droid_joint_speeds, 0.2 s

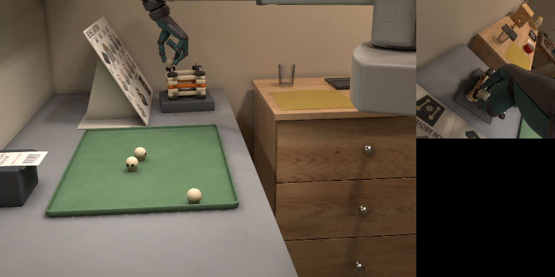R joints 20 88 321 -19 -102 127, 758 -320 141, 20 12 -97, -83 -51 -24, 19, tips 14 29 122, 24 63 123, 5 63 123, -8 29 64, -17 31 56. Torso joints 709. Base. Camera -7 1170 431, 38 -87 -31, -92 -39 -2

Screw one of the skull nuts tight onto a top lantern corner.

[0.00, 0.00, 0.000, 0.00, 0.00, 0.00, 0.94, -0.024, -0.070, 0.023, 0.007, 0.041, 0.009, 0.000, 0.031, 0.012, 0.000, 0.000, 0.000, 0.000, 0.000, 0.000, 0.000, 0.000, 0.000, 0.00]
